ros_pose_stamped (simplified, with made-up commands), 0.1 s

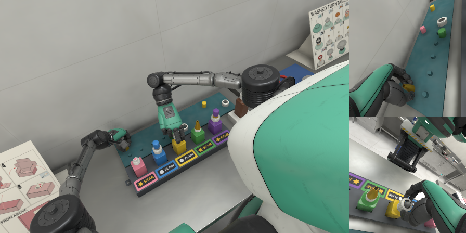R 481 -3 137, -2 -1 -100, -98 21 1, 27, tips 15 25 124, 24 68 125, 6 67 125, -10 42 56, -22 42 51. L 632 186 25, 0 0 -100, -70 71 0, 15, tips 15 -32 125, 24 -62 125, 7 -62 126, -10 -40 66, -21 -39 60. Base. Camera 45 194 776, 61 -27 -74, -50 -86 -10
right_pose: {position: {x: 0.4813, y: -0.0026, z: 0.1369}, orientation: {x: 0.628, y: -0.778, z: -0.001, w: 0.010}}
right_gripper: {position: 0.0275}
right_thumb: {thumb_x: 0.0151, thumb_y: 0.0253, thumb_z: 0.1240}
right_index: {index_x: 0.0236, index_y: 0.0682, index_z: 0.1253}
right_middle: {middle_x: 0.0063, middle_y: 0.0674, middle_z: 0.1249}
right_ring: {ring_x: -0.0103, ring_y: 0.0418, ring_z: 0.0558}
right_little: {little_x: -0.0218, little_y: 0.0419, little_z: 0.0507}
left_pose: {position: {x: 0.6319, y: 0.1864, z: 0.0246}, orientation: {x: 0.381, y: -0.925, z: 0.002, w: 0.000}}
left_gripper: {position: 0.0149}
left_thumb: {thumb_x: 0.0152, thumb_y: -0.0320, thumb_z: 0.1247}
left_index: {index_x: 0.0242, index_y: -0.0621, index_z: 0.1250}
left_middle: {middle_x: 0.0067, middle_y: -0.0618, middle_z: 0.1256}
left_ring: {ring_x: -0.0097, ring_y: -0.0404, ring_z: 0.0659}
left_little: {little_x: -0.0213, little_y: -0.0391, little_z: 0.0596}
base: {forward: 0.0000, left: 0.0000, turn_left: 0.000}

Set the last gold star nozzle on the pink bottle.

right_pose: {position: {x: 0.4815, y: -0.0025, z: 0.1288}, orientation: {x: 0.601, y: -0.799, z: -0.001, w: 0.009}}
right_gripper: {position: 0.0124}
right_thumb: {thumb_x: 0.0159, thumb_y: 0.0405, thumb_z: 0.1197}
right_index: {index_x: 0.0225, index_y: 0.0597, index_z: 0.1234}
right_middle: {middle_x: 0.0061, middle_y: 0.0589, middle_z: 0.1220}
right_ring: {ring_x: -0.0105, ring_y: 0.0421, ring_z: 0.0557}
right_little: {little_x: -0.0214, little_y: 0.0419, little_z: 0.0506}
left_pose: {position: {x: 0.6315, y: 0.1870, z: 0.0235}, orientation: {x: 0.381, y: -0.925, z: 0.002, w: 0.000}}
left_gripper: {position: 0.0000}
left_thumb: {thumb_x: 0.0152, thumb_y: -0.0352, thumb_z: 0.1244}
left_index: {index_x: 0.0237, index_y: -0.0609, index_z: 0.1251}
left_middle: {middle_x: 0.0067, middle_y: -0.0585, middle_z: 0.1250}
left_ring: {ring_x: -0.0098, ring_y: -0.0406, ring_z: 0.0659}
left_little: {little_x: -0.0208, little_y: -0.0391, little_z: 0.0590}
base: {forward: -0.0001, left: 0.0000, turn_left: 0.000}
